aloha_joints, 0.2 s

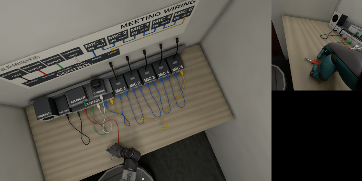R joints 38 64 34 42 -77 -84, 453 -148 12, -21 27 -94, 79 62 0, 9, tips 18 28 104, 18 68 105, 6 36 87, -9 31 78, -18 32 70. Torso joints 699. Base. Camera 560 -367 1404, 17 -7 -98, -42 -91 0
[0.655, 1.119, 0.034, 0.735, -1.342, -1.460, 0.10, 0.018, 0.028, 0.104, 0.018, 0.068, 0.105, 0.006, 0.036, 0.087, -0.009, 0.031, 0.078, -0.018, 0.032, 0.070, 0.699, 0.000, 0.000, 0.000]

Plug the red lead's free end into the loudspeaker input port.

[0.655, 1.109, 0.034, 0.736, -1.335, -1.466, 0.10, 0.018, 0.028, 0.104, 0.017, 0.067, 0.105, 0.006, 0.036, 0.087, -0.009, 0.031, 0.078, -0.018, 0.032, 0.070, 0.699, 0.000, 0.000, 0.000]
